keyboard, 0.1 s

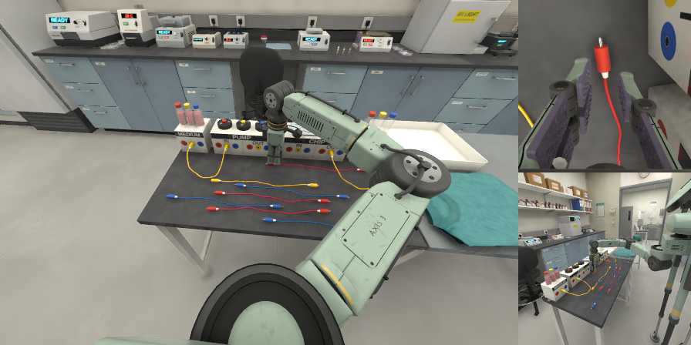R 61 461 511, 1 100 5, 23 -5 97, 24. Base. Head 5 47. Camera 510, 0 73 68, 100 0 0

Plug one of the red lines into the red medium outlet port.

> f7 w1 k1 q3
